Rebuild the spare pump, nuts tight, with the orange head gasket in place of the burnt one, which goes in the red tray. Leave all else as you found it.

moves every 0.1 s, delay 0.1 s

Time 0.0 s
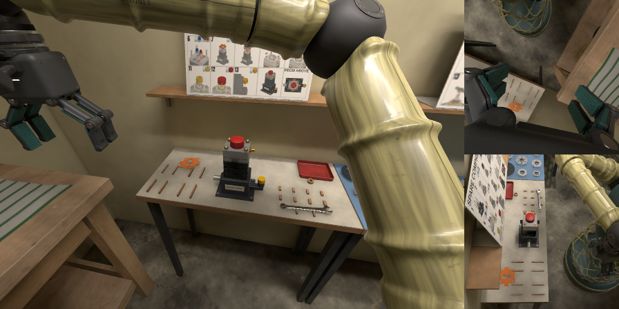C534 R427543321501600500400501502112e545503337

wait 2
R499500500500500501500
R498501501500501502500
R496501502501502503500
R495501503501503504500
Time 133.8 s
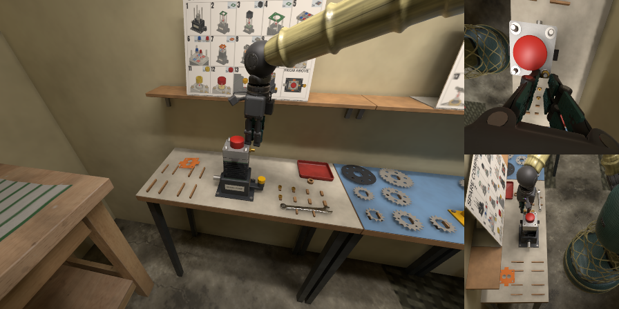C534 R519573378500600500543500590019e600475297

R501500505500480500500
R502500508500459500500e522522518
R501500509501450500500e526528523
R500500510501449500500e522528523
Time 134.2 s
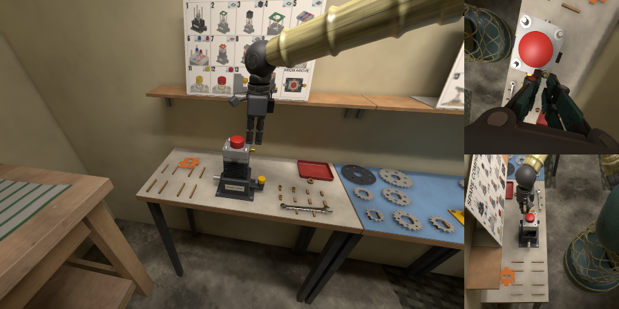C534 R519573380500600500495500600012e606482303

R498500509501449500500e517527522
R496500509501449500500e514526521
R495500508501449500500e511525520
R493500507501449500500e509524519
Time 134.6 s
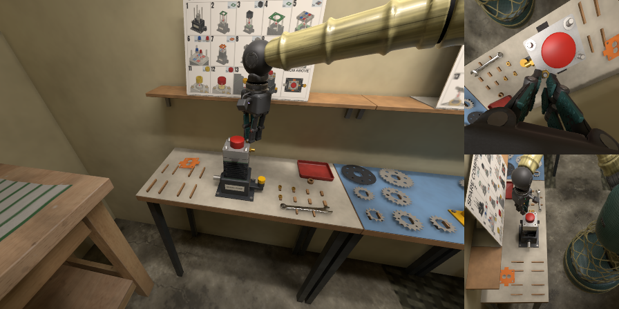C534 R518573384500600499427501568012e612493313

R492500505501449501500e508523518
R492500504501453501500e507520515
R495500502501471501500e504513509
R499500501501489500500e503506503
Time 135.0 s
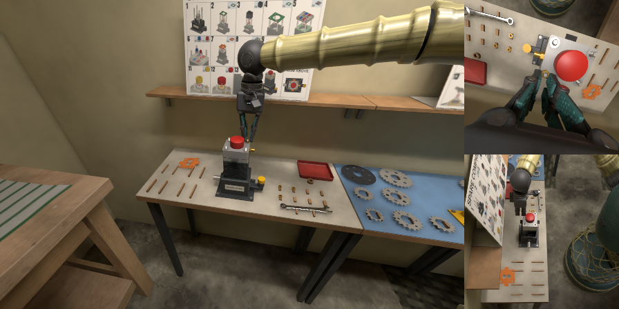C534 R514573385500600499401500512012e614501319

hold
R501500501500500500500
hold
hold
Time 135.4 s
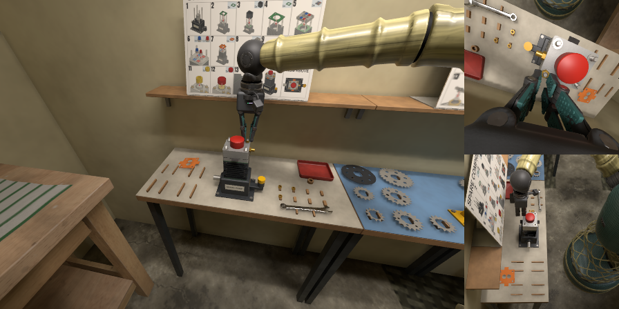C534 R514573385500600500401500510012e614502319

R501500500500504500510
R504500499500522500507
R507500498500541500500e497483486
R507499495500549500500e496480483
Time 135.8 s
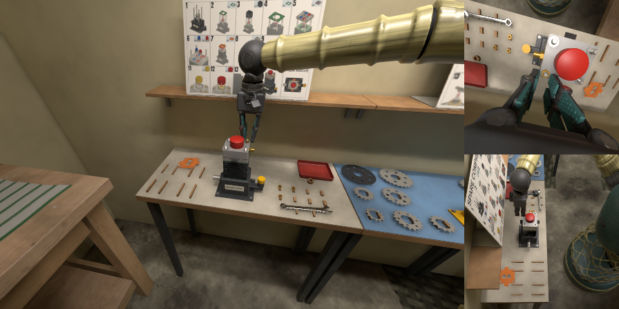C534 R516573385500600500409500541019e614498316

R507500493500550500500e494478481
R506500493500551500500e491476480
R504499492499551500500e488475480
R503499491499551500500e485474479
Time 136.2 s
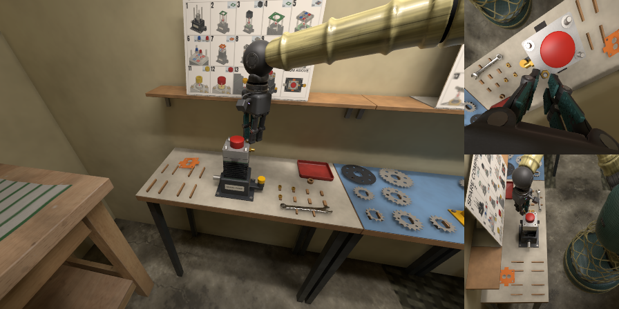C534 R519573382500600500463500593019e610488308

R501499490500550500500e482474479
R499499490500550500500e479474478
R497499491500547500500e476475480
R498500495500530500500
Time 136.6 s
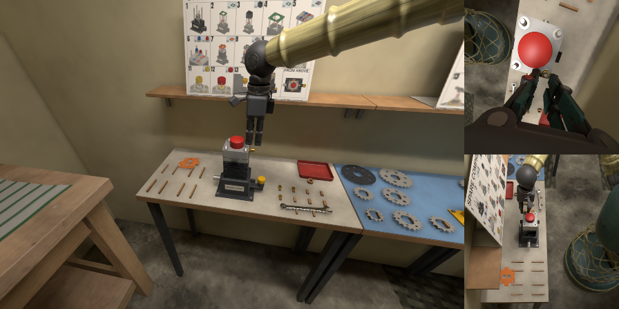C534 R519573378500600500535500594019e601476299

R500500499500507500481
R501500504500480500500
R501500508500459500500e522523519
R500500509500450500500e525529524
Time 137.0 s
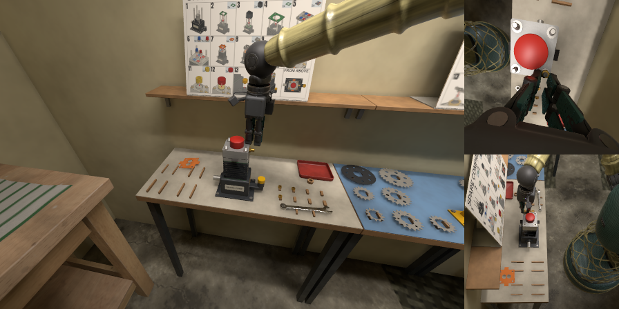C534 R519573379500600500515500599013e604480301

R499500509500448500500e521528523
R497500509501449500500e517527522
R495500508501449500500e515526521
R494500507501448500500e511525520
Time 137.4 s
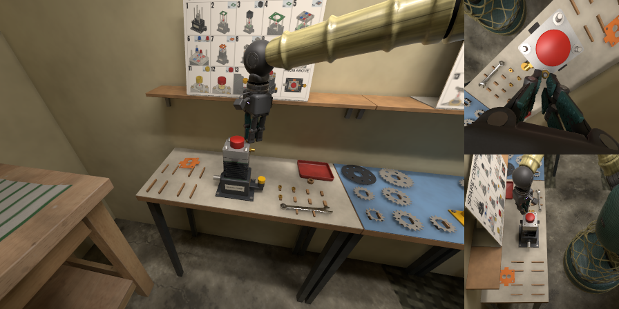C534 R518573383501600499442501582012e611491311

R493500506501448501500e509524519
R492500504501449501500e508524518
R492500503501452501500e506521516
R495500501500470501500e504513510
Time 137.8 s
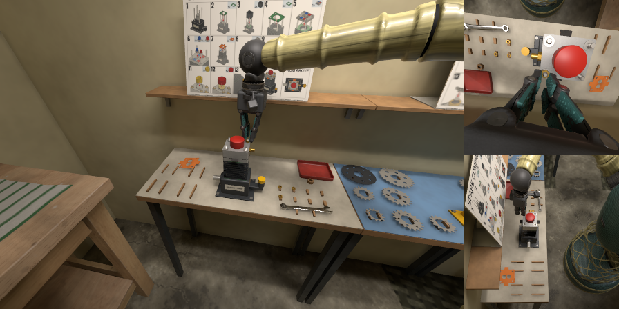C534 R515573385500600500402500520012e614500318

R499500500500493500510e502504503
R504500499500520500507
R507500497500540501500e498485486
R507499495500549500500e497481483
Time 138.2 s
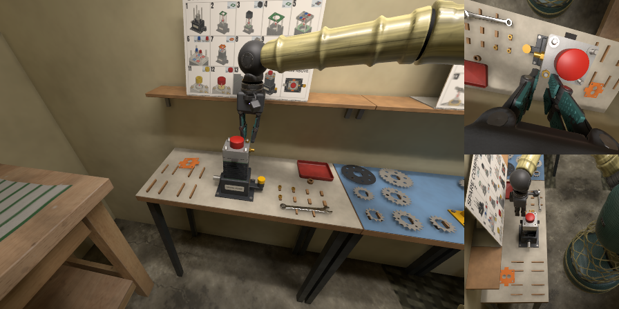C534 R516573385500600500409500541019e614498316

R507500494500551500500e494478482
R506500493500551500500e491476480
R504499492500550500500e489476479
R502499491499551500500e486475479
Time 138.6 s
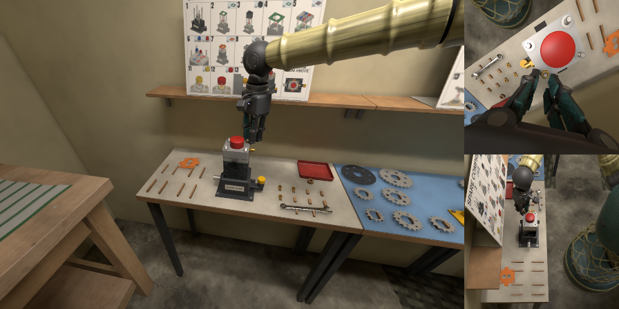C534 R519573382500600500462500593019e610488308

R501499491499551500500e483474479
R499499490500551500500e479473478
R498499491500547500500e477474479
R498499494500529500500e485484487
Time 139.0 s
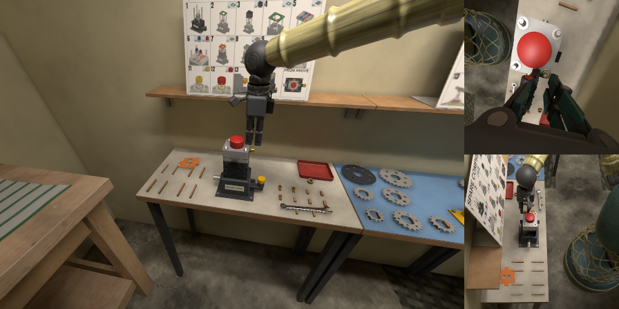C534 R519573378500600500536500593019e601477299

R499500499500507500481
R501501504500480500500
R502500508500459500500e521523518
R501500509500450500500e525529523
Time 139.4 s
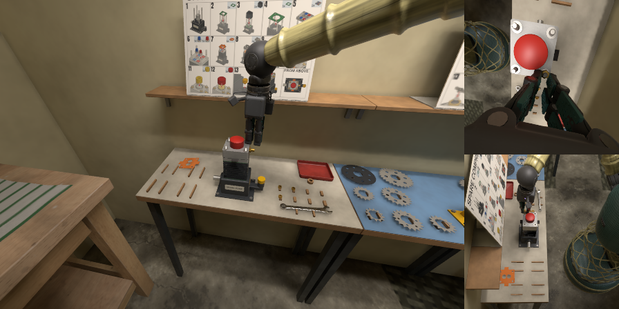C534 R519573379500600500515500599013e605480301

R499500509500448500500e521528523
R497500509501448500500e517527522
R496500508501449500500e514526521
R494500507501449500500e511525520
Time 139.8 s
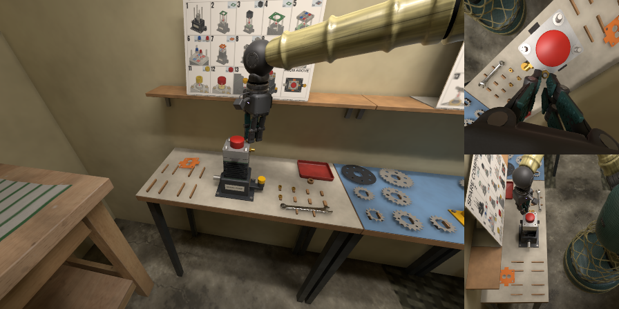C534 R518573383501600500442501581012e611491311

R493500506501449501500e509524519
R492500505501448501500e508524518
R492500503501452500500e505521517
R495500502501470500500
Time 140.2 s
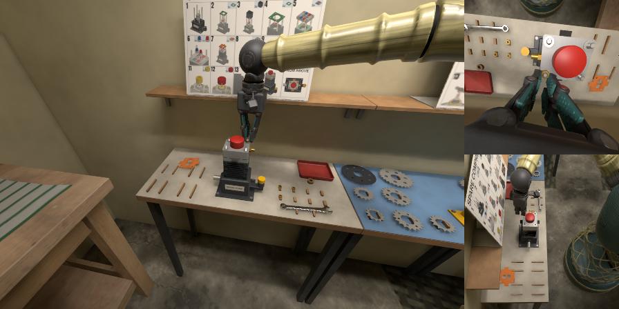C534 R515573385501600500402501520012e614501319

R499500501500493501510
R504500499500519501507
R507500498500540500500e498484486
R507499495500549500500e496481483
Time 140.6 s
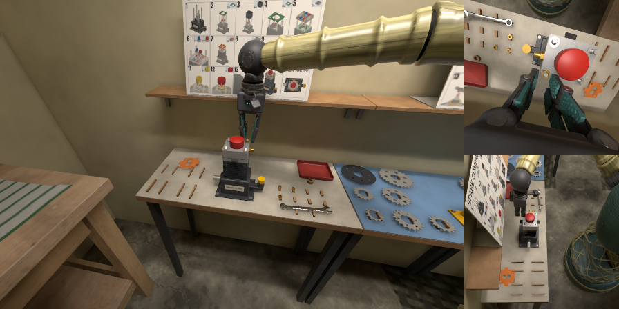C534 R516573385500600500409500541019e614498316

R506500494500551500500e494479482
R506500493500551500500e492476480
R505499492500551500500e490475480
R503499491499550500500e487475479
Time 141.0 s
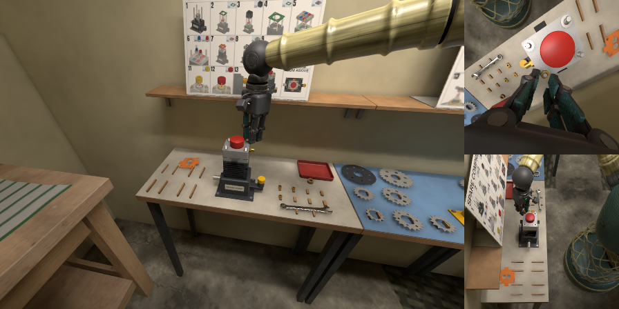C534 R519573382500600500463500593019e610488308

R501499490499550500500e483474479
R498499490500551500500e479473478
R497499491500547500500e477474479
R498500494500529500500e485485487
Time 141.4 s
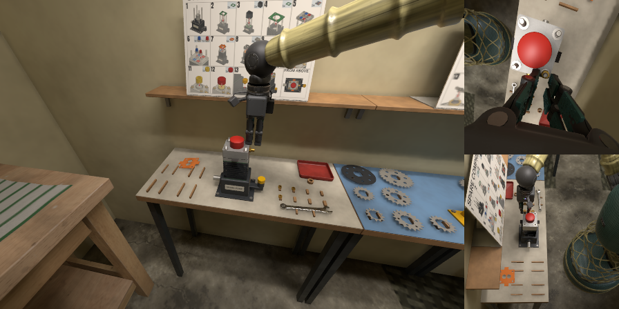C534 R519573378500600500535500593019e602477299

R500500499500507500481
R501500505500480500500
R502500508500459500500e521522518
R500500509500450500500e525528523
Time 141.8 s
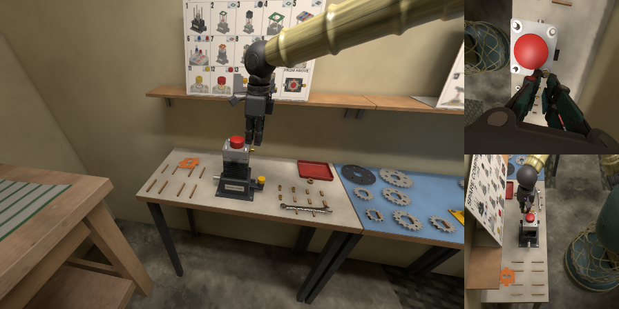C534 R519573379500600500515500599013e605480302

R499500509501449500500e521528523
R497500509501449500500e516527521
R496500508501449500500e513526520
R494500507501449500500e511524520
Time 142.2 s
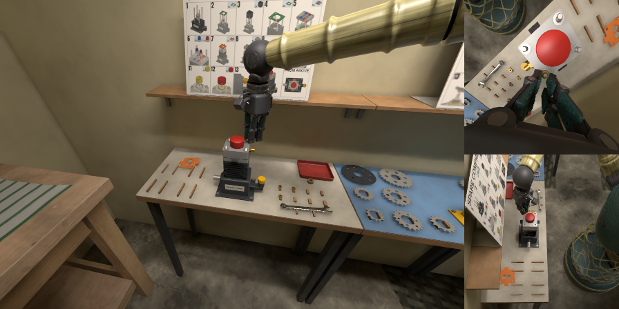C534 R518573383501600500442501581012e612492311

R493500506501449501500e509524519
R492500504500449501500e507523518
R492500503500453500500e505521516
R495500501501470500500
